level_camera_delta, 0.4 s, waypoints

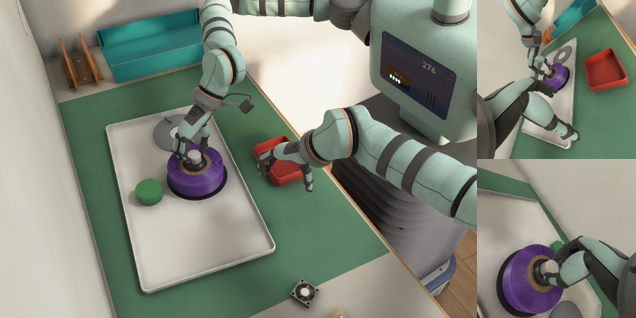R -108 681 665, -1 100 -1, -78 -2 -62, 23, tips 13 21 104, 17 57 105, 3 56 105. L 83 637 554, 0 100 0, 86 0 -51, 80, tips 13 7 104, 18 -86 105, 4 -85 105. Base. Camera 761, -1 72 69, 100 2 0

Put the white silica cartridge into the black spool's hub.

R500503500500500500486t500516496i499490497m500494498 L500500500500500500499t500500500i500500500m500500500 B500500500
